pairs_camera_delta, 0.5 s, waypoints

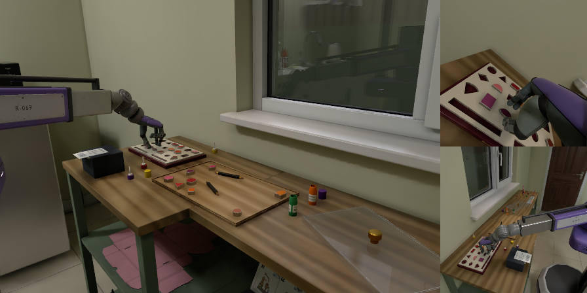R -265 -11 1363, 8 94 34, 78 -27 57, 24, tips 15 27 123, 24 65 123, 7 66 123, -8 30 75, -18 32 67. Base. Camera 429, -3 -96 -29

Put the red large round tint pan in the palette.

position x=+90 y=+21 z=-168 rotation rx=-1.9 ry=-21.2 rz=-5.9 grip=+14 thumb thumb_x=+0 thumb_y=-5 thumb_z=+0 index index_x=+0 index_y=+9 index_z=+0 middle middle_x=+0 middle_y=+7 middle_z=+0 ring ring_x=+0 ring_y=+0 ring_z=+1 little little_x=+0 little_y=+1 little_z=+3
